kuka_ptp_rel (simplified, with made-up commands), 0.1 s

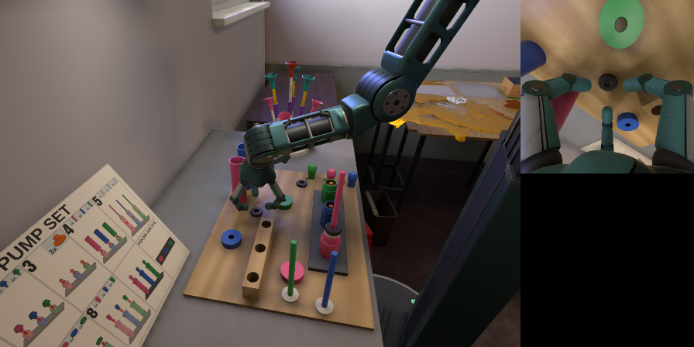R joints -41 17 62 -43 -83 -77, 424 194 45, 6 0 -100, -60 80 -4, 52, tips 0 -34 140, 30 17 140, -30 17 140. Torso joints 840. Base. Camera 99 685 549, 44 -70 -56, -85 -52 -2

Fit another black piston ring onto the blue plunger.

PTP_REL {A1 0.00, A2 0.31, A3 -1.35, A4 -0.12, A5 0.75, A6 0.72}
GRIP(52.6)
